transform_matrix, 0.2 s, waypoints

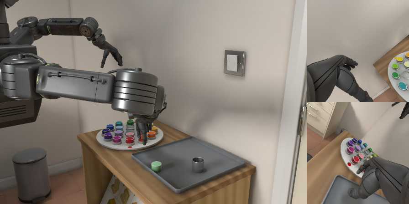R 455 -164 73, 1 0 -100, 26 97 1, 28, tips 12 11 104, 13 67 105, 6 37 62, -8 34 55, -18 32 49. L 535 215 304, 0 0 -100, -100 0 0, 81, tips 13 10 103, 18 -89 104, 3 -90 105, -11 -90 102, -24 -88 86. Base. Camera -52 -960 481, 55 79 -27, 82 -58 -1
right matrix: -0.966 0.257 0.006 0.455 0.257 0.966 0.004 -0.164 -0.005 0.006 -1.000 0.073; gripper: 0.028; thumb: 0.012 0.011 0.104; index: 0.013 0.067 0.105; middle: 0.006 0.037 0.062; ring: -0.008 0.034 0.055; little: -0.018 0.032 0.049
left matrix: 0.000 -1.000 -0.002 0.535 -1.000 0.000 0.000 0.215 0.000 0.002 -1.000 0.304; gripper: 0.081; thumb: 0.013 0.010 0.103; index: 0.018 -0.089 0.104; middle: 0.003 -0.090 0.105; ring: -0.011 -0.090 0.102; little: -0.024 -0.088 0.086
base: 0.000 0.000 0.000

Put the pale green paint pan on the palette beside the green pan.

right matrix: -0.964 0.267 0.001 0.437 0.267 0.964 -0.005 -0.271 -0.002 -0.004 -1.000 0.064; thumb: 0.013 0.011 0.104; index: 0.013 0.066 0.105; little: -0.017 0.032 0.048
left matrix: 0.000 -1.000 -0.001 0.535 -1.000 0.000 0.000 0.215 0.000 0.001 -1.000 0.304
base: 0.001 0.001 0.000
